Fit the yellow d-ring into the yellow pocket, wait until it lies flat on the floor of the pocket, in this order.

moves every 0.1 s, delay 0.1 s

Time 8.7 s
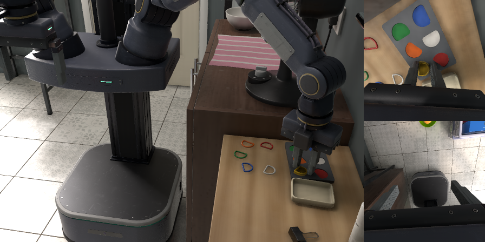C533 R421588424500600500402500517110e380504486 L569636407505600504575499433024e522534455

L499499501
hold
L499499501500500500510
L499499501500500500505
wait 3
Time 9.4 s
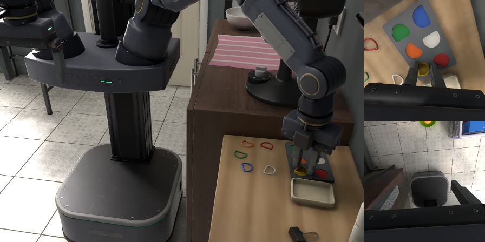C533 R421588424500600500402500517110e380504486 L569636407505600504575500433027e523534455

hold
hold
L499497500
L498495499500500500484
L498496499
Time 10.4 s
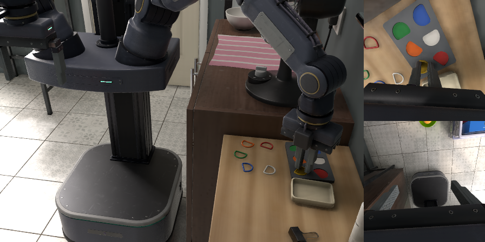C533 R421588424500600500402500517110e380504486 L568635406504600505575500433013e522534454

L499503501
hold
hold
L500496501
L499490502500500500540
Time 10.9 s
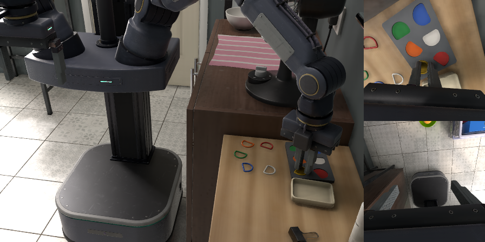C533 R421588424500600500402500517110e380504486 L568636406504600504575500433013e522535454

L497478505500500500540
L494467508500500500540
L492464511500500500540
L490467512500500500540
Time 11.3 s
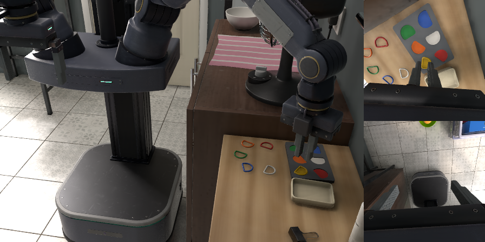C533 R421588424500600500402500517110e380504486 L567626408504600504575500433019e521529457

L492475510500500500540
L495485507500500500539
L498493504
L499497502
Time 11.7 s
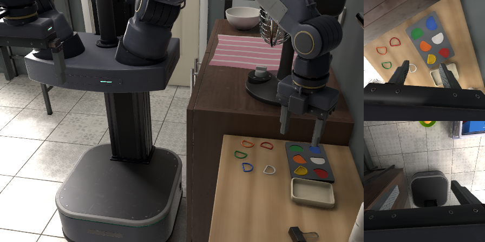C533 R421588424500600500402500517110e380504486 L564617412505600504574499433069e518520462

hold
hold
hold
hold
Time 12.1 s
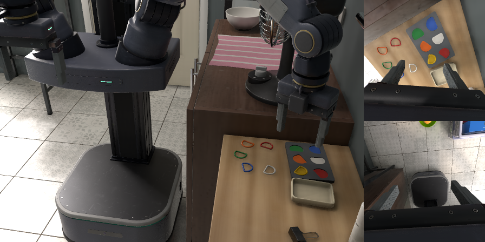C533 R421588424500600500402500517110e380504486 L564617412504600504574500433080e518520462

hold
hold
hold
hold
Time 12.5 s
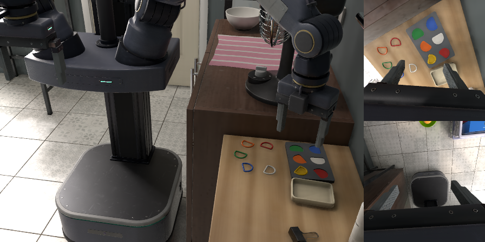C533 R421588424500600500402500517110e380504486 L564617412504600504574500433080e518520462

hold
hold
hold
hold
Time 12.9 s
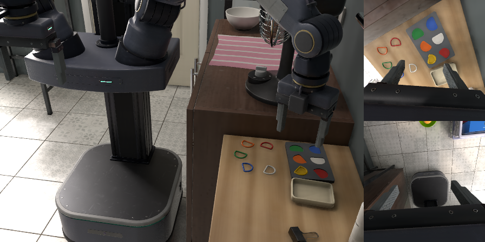C533 R421588424500600500402500517110e380504486 L564617412504600504574500433080e518520462

hold
hold
hold
hold
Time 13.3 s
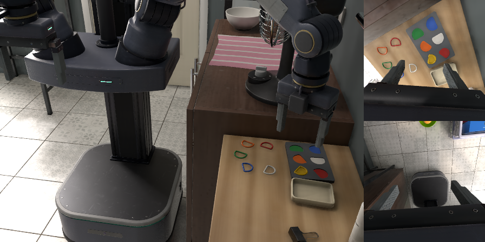C533 R421588424500600500402500517110e380504486 L564617412504600504574500433080e518520462

done
